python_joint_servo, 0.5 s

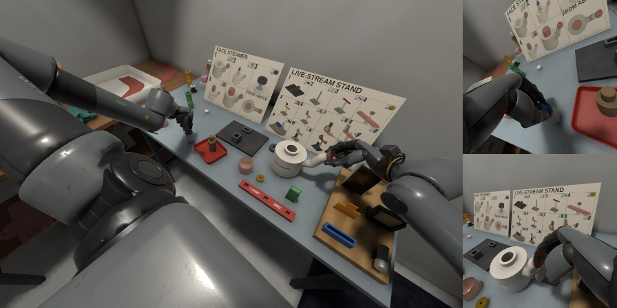R joints 45 51 -51 119 54 -45 75, 559 35 962, -15 67 -73, 98 22 0, 26, tips 17 23 123, 25 65 124, 6 66 124, -14 61 121. L joints 36 133 -87 128 28 -21 104, 382 564 889, 1 0 -100, -80 -60 -1, 10, tips 17 -31 124, 25 -59 125, 6 -57 125, -13 -40 64. Torso joints 606. Base. Head 42 50. Camera 108 53 1357, 48 43 -76, 67 -74 0
right.servo_j([0.791, 0.898, -0.889, 2.068, 0.938, -0.783, 1.311])
right.gripper.move(0.026)
right.move_thumb(0.017, 0.023, 0.123)
right.move_index(0.025, 0.065, 0.124)
right.move_middle(0.006, 0.066, 0.124)
right.move_ring(-0.014, 0.061, 0.121)
left.servo_j([0.637, 2.319, -1.520, 2.230, 0.491, -0.363, 1.812])
left.gripper.move(0.010)
left.move_thumb(0.017, -0.031, 0.124)
left.move_index(0.025, -0.059, 0.125)
left.move_middle(0.006, -0.057, 0.125)
left.move_ring(-0.013, -0.040, 0.064)
torso.move(0.606)
base.move(0.000, 0.000, 0.000)
head.move(0.739, 0.869)

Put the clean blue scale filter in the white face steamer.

right.servo_j([0.792, 0.899, -0.889, 2.070, 0.939, -0.785, 1.311])
right.gripper.move(0.011)
right.move_thumb(0.020, 0.039, 0.120)
right.move_index(0.024, 0.050, 0.120)
right.move_middle(0.005, 0.061, 0.123)
right.move_ring(-0.014, 0.060, 0.121)
left.servo_j([0.467, 2.555, -1.146, 2.378, 1.007, -0.301, 1.458])
left.gripper.move(0.000)
left.move_thumb(0.018, -0.040, 0.122)
left.move_index(0.025, -0.054, 0.123)
left.move_middle(0.006, -0.052, 0.123)
left.move_ring(-0.013, -0.040, 0.059)
head.move(0.736, 0.867)
